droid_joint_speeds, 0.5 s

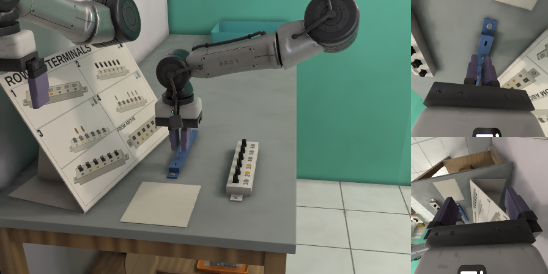R joints 22 -10 12 96 -15 -115 -14, 506 -246 265, 0 0 -100, 0 -100 0, 94. L joints 29 11 -98 90 28 -77 92, 222 -38 58, 0 0 -100, 0 -100 0, 12. Torso joints 582. Camera 1155 193 519, -89 -16 -42, -17 99 -2

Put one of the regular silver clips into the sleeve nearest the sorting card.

[0.00, 0.00, 0.00, 0.00, 0.00, 0.00, 0.00, 0.00, -0.02, -0.04, 0.00, -0.06, -0.01, 0.02, 0.00, 0.87, 0.000]
